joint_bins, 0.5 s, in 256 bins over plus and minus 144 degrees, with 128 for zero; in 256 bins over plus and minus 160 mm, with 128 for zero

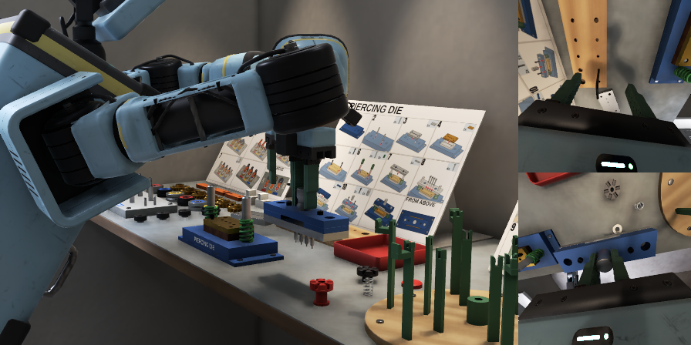R joints 146 54 -100 121 106 -91 61, 436 -237 143, 1 0 -100, 8 -100 0, 24. L joints 134 20 -96 74 -79 91 134, 603 110 119, 0 0 -100, -99 17 0, 80. Torso joints 324. Base. Camera -185 -1345 384, 43 89 -15, 90 -44 0

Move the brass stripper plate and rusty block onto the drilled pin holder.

128 128 128 128 128 128 128 1 128 130 132 139 128 130 97 186 128 128 128 128
